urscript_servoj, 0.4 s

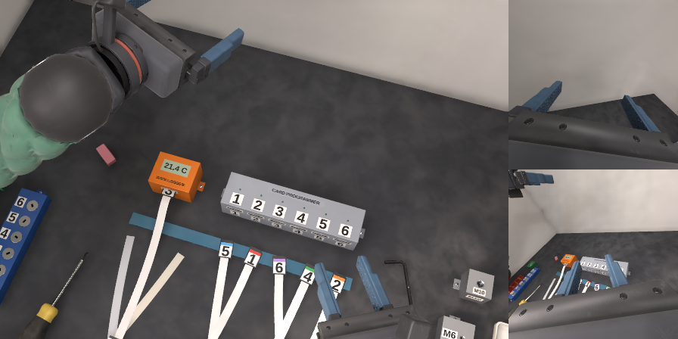R joints 113 73 -97 127 -111 35 43, 735 -255 1110, 77 53 -36, 54 -84 -8, 44. L joints 77 19 -41 99 28 -80 -149, 937 20 1240, 92 -24 -30, -27 -96 -10, 110. Torso joints 497. Camera 544 -217 1781, 38 15 -91, 37 -93 0
servoj([1.9705, 1.2658, -1.6997, 2.2227, -1.9429, 0.6096, 0.7437]) # right
rq_move(153) # right
servoj([1.3469, 0.3336, -0.7193, 1.7254, 0.4821, -1.4040, -2.6019]) # left
rq_move(0) # left
set_torso([0.497])

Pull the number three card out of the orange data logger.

servoj([1.9590, 1.0571, -1.6971, 2.2609, -2.1901, 0.8526, 1.1366]) # right
servoj([1.3473, 0.3336, -0.7194, 1.7263, 0.4820, -1.4049, -2.6017]) # left
